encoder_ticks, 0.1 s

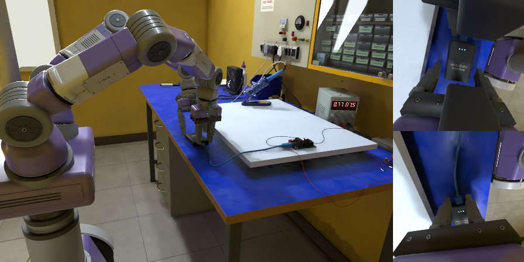R joints -5 56 21 81 -36 56 -52, 518 13 37, -1 12 -99, -100 -7 1, 32. L joints 17 46 25 94 -25 45 -67, 512 102 37, 2 -34 -94, -100 -7 0, 78. Torso joints 93. Camera 198 -883 419, 29 89 -35, 95 -31 0
1993,2684,2290,2973,1633,2686,1453,32,2237,2567,2327,3112,1762,2560,1286,78,93

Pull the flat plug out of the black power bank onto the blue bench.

1991,2700,2282,2974,1626,2667,1458,32,2234,2581,2318,3117,1755,2539,1290,78,93
